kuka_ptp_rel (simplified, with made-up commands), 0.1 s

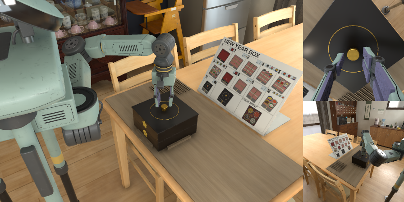R joints -87 102 70 126 68 98 80, 561 133 872, 0 0 -100, -84 54 0, 38. Torso joints 544. Base. Camera 241 -670 1523, 25 76 -60, 94 -34 -3

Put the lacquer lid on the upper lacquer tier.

PTP_REL {A1 -1.38, A2 1.18, A3 -2.66, A4 -1.78, A5 -2.23, A6 2.00, A7 1.80}
GRIP(76.5)
